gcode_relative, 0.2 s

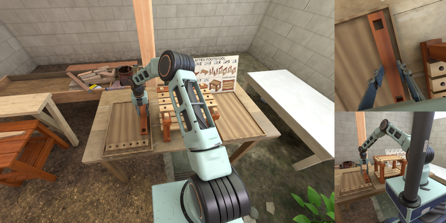R 598 208 771, 1 0 -100, -1 -100 0, 43. Base. Camera -2 124 1458, 65 -10 -75, -15 -99 0

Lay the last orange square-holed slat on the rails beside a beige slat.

G91 G1 X0.2 Y-0.9 Z34.3 A0.0 B0.0 C-2.2 S33.6
